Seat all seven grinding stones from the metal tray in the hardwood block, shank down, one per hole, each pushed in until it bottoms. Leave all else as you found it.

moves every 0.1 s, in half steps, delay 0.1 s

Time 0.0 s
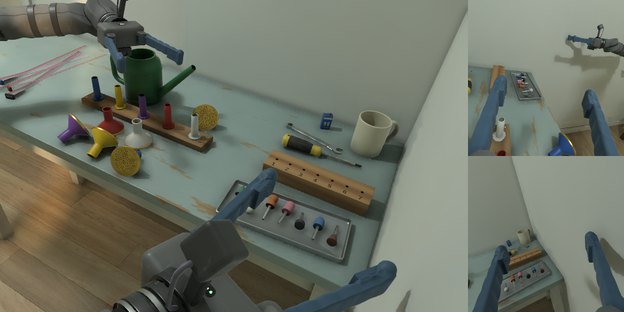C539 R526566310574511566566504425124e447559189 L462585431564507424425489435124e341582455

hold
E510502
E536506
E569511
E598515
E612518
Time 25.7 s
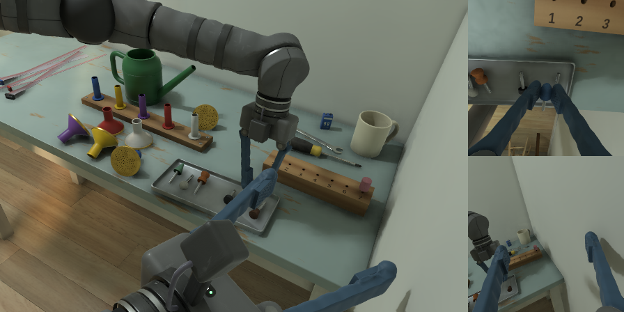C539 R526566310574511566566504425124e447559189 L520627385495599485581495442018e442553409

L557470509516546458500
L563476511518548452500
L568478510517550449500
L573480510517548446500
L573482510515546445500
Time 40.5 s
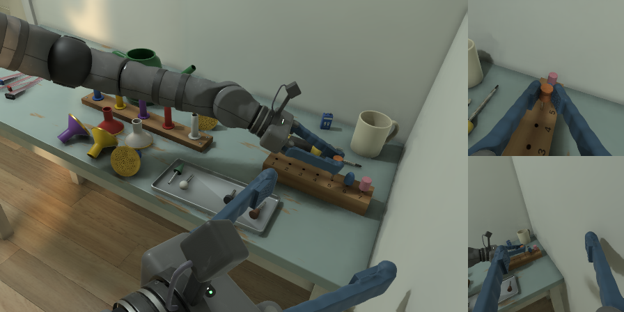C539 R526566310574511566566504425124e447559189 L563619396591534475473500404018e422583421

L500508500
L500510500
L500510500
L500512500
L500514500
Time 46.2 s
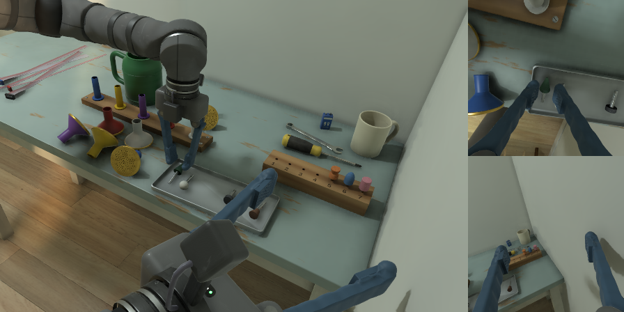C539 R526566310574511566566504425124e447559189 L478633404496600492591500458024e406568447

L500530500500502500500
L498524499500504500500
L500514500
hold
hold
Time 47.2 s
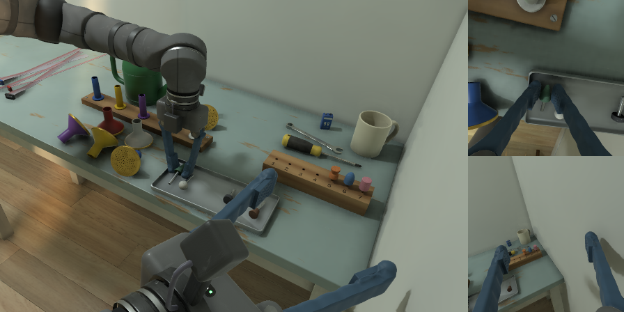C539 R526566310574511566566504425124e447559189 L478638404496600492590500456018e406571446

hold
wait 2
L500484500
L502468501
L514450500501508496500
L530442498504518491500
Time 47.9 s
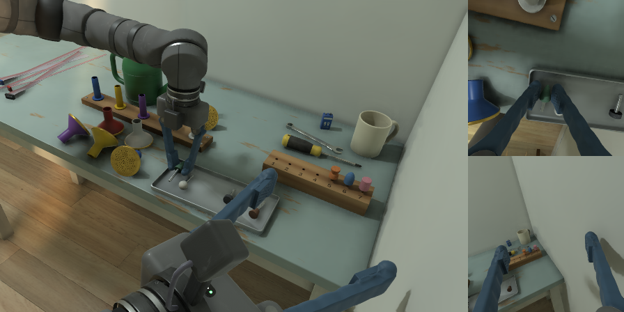C539 R526566310574511566566504425124e447559189 L479635404496600492590500456017e406570447

L547446498507532486500
L561454495509542480500
L573464496511552473500
L582470497511558469500
L590474498510562463500
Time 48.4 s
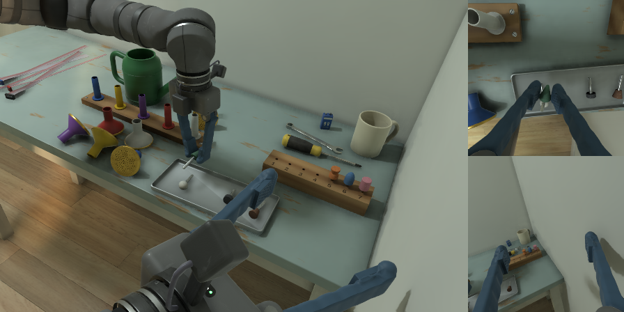C539 R526566310574511566566504425124e447559189 L492624404510600497571491430017e412562446

L597478496508562460500
L603480494507562457500
L605480494505560453500e496526492
L607482495505558450500
L610482494502554446500
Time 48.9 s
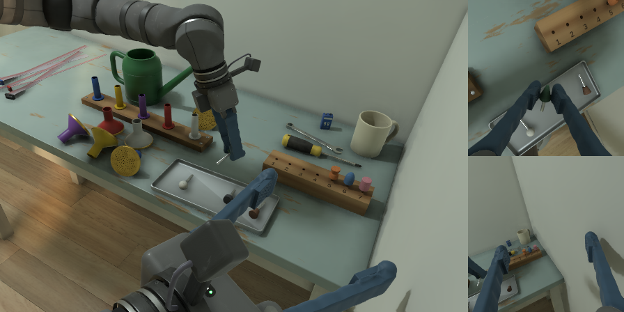C539 R526566310574511566566504425124e447559189 L510621403533594493534481408017e414563444

L610482494503550442500
L610482494501546438500
L606484497501538433500
L603484497502530429500
L596486497506518427500
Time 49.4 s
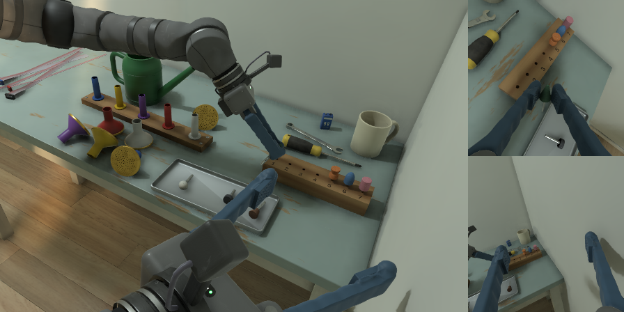C539 R526566310574511566566504425124e447559189 L533617401563574478492477403017e412572441

L592488497510506425500
L583492498513494431500
L576496498514484440500
L563500499514482451500
L552508499512482465500
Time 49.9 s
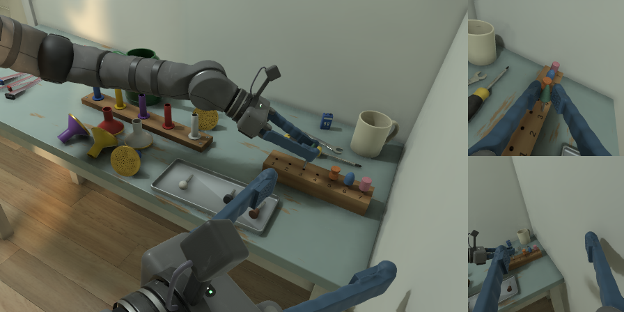C539 R526566310574511566566504425124e447559189 L551615400590539481483492402017e410587431

L532510500507486478500
hold
hold
hold
hold
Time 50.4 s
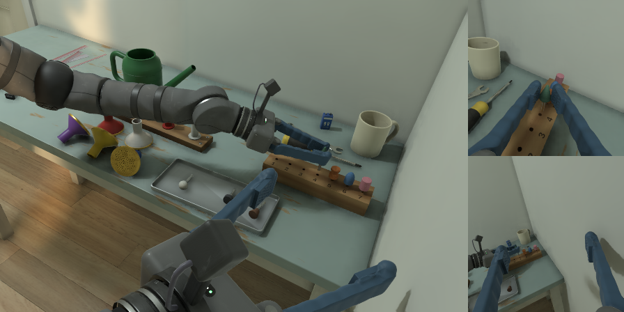C539 R526566310574511566566504425124e447559189 L556616400595528489489498401017e412596420

hold
L499504502
L499510502
L498514503
L498514503e497510491
L499512502e497512486
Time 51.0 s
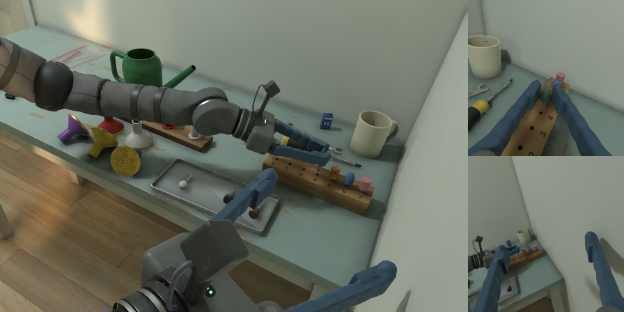C539 R526566310574511566566504425124e447559189 L556617400595528489489498401017e411597419

L503510499
L504510498501500498500
L507508497
L503508499
L502506501
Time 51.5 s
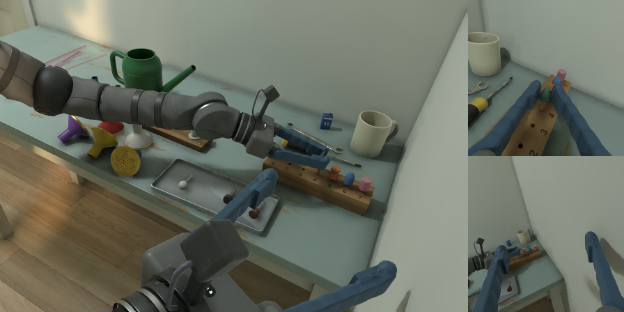C539 R526566310574511566566504425124e447559189 L557620400596527489489498401017e412598417

L500510500
L500514500
L500516500
L500512500
L500514500
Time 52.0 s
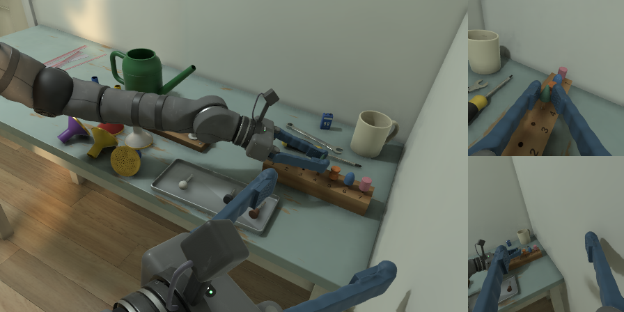C539 R526566310574511566566504425124e447559189 L557622400596527489489498401017e411598416

L500516500
L500514500e499506490
L500514500e499506490
L500516500e500506493
L500520500e500504493
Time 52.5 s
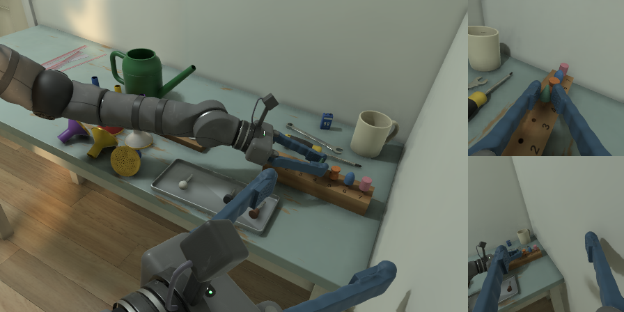C539 R526566310574511566566504425124e447559189 L557624400596527489489498401017e412599415

L499518502e500504493
hold
hold
hold
hold
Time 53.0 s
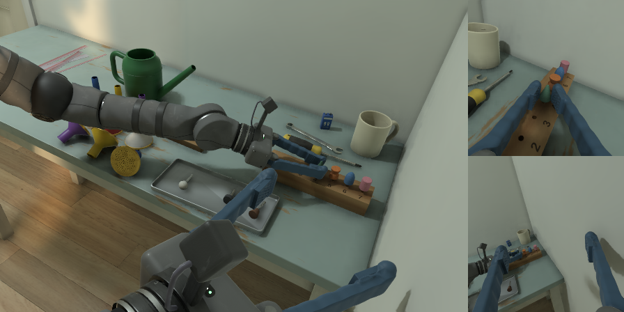C539 R526566310574511566566504425124e447559189 L557626400596527489489498401017e412600414

L500506500
L500502500499500502510
L500502500499500502508
hold
hold
hold
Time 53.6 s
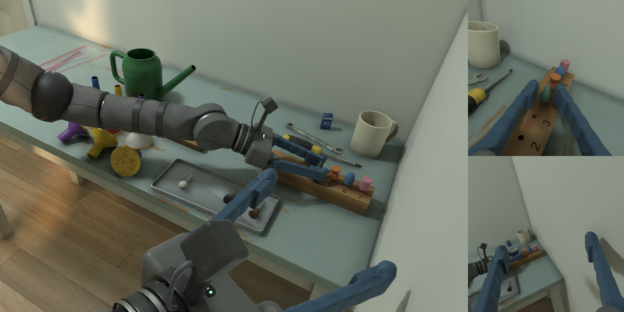C539 R526566310574511566566504425124e447559189 L557626400595528489489498401026e412600414

hold
L497496501
L489484502
L476470503502500501500
L461458500507506504500
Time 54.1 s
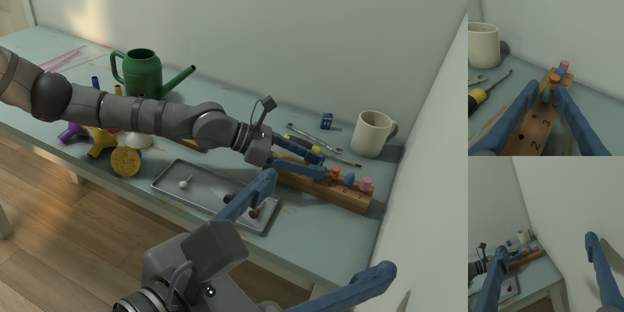C539 R526566310574511566566504425124e447559189 L556625400595528489489497401026e411600414

L449452497514514507500
L443462491523524513500
L444474486529532517500
L447488481538540523500
L447496481543546526500
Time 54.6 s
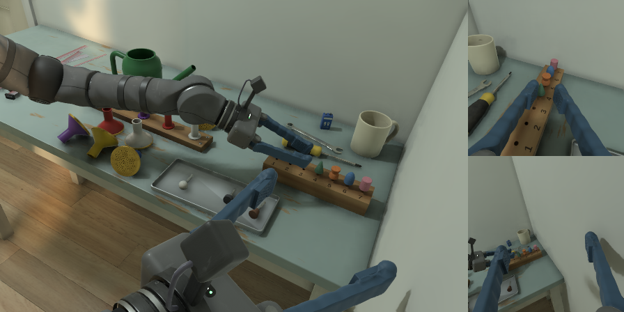C539 R526566310574511566566504425124e447559189 L546617399591536481476510403026e405597426

L446504480545550530500
L446508480546550531500
L445510478546552531500
L444512476548552532500
L445514475548552532500
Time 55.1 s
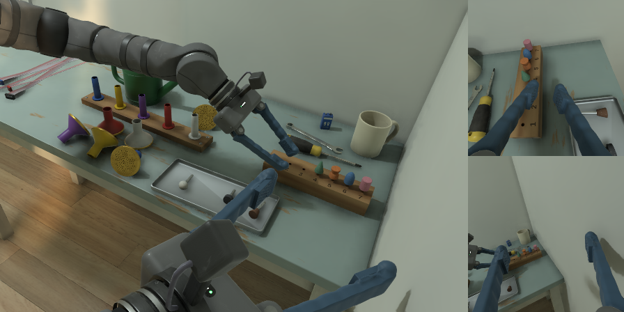C539 R526566310574511566566504425124e447559189 L534618394571564469439532427026e409574443

L445514475548552532500
L445514475546550531500
L444514476548550530500
L446514476549550531500
L448514477549550531500
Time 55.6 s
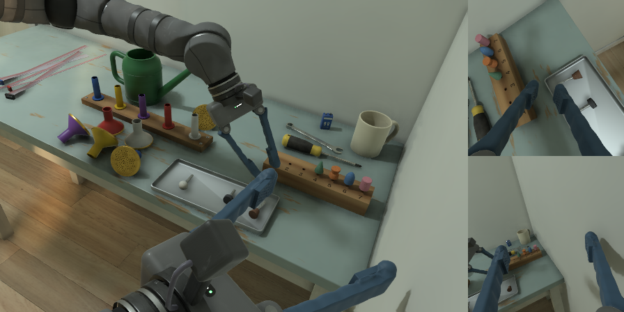C539 R526566310574511566566504425124e447559189 L523621390547584473415536462026e416561443

L448514477548550532500
L450516478548550532500
L453516480549550531500
L456516483548550530500
L461518483544546527500
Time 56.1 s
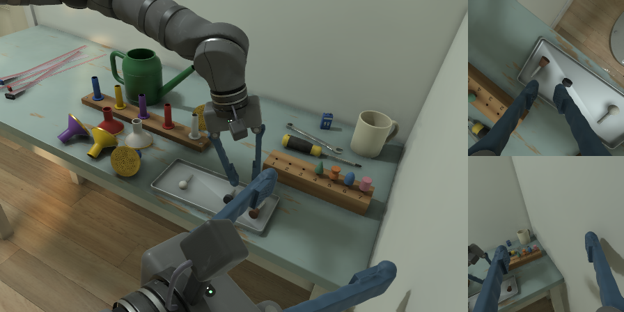C539 R526566310574511566566504425124e447559189 L513624385522597493403522506026e428547435

L464520485541540525500
L470526487534532521500
L473530489525524517500
L483524493515516510500
L491514496508508506500
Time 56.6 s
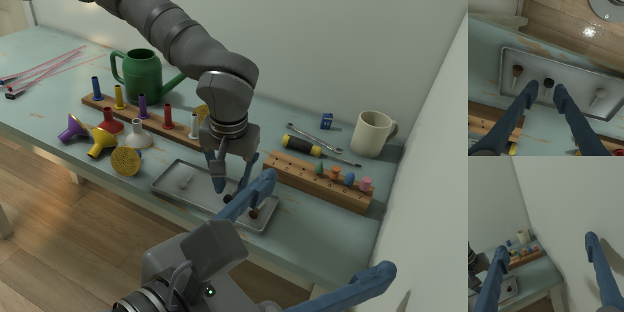C539 R526566310574511566566504425124e447559189 L506629382507599514406502534026e437540422

hold
hold
hold
L501514503
L501526503
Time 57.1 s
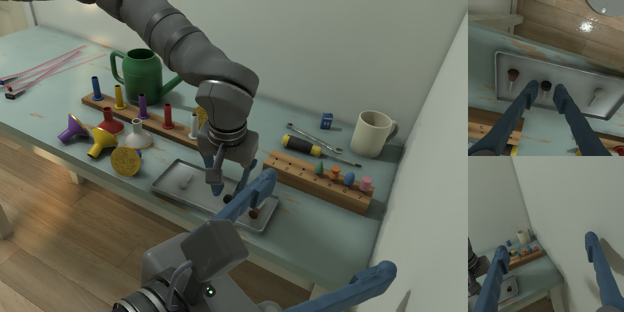C539 R526566310574511566566504425124e447559189 L505631382506598516407500536026e438540420

L501534503
L501534503
L502528501
L500522500
L500514500
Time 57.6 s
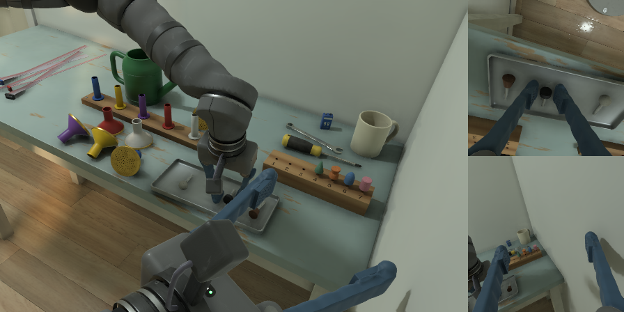C539 R526566310574511566566504425124e447559189 L506637382506598516407500536026e438544419

hold
L500502500
L500502500500500500490
L500502500500500500490
L500502500500500500490
hold
L500500500500500500481
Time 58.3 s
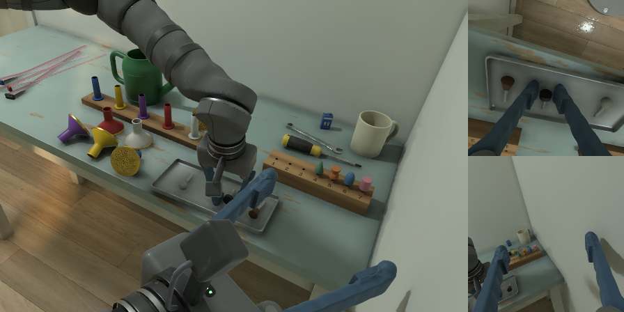C539 R526566310574511566566504425124e447559189 L505638382506598516407500536019e438545419

hold
hold
hold
hold
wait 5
L500486500
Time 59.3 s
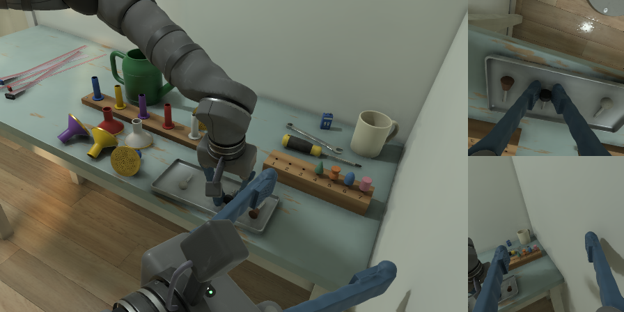C539 R526566310574511566566504425124e447559189 L505638382506598516407500536018e438545419

L502468501498498499500
L508450503492494497500
L514442507484490492500
L523448513473482487500
L530454516463476483500
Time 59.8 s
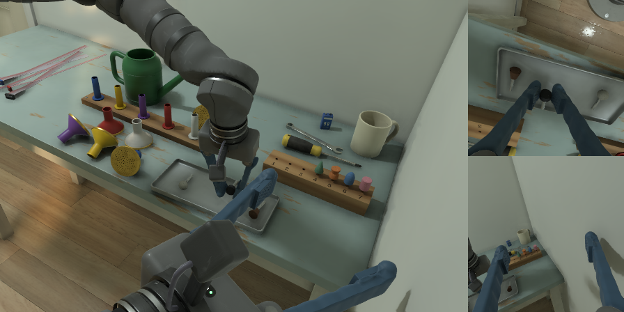C539 R526566310574511566566504425124e447559189 L507630383509599511406504533018e437542421

L537466517456470480500
L540472520451464476500
L545478523447460474500
L548478525445458475500
L551480525445456475500
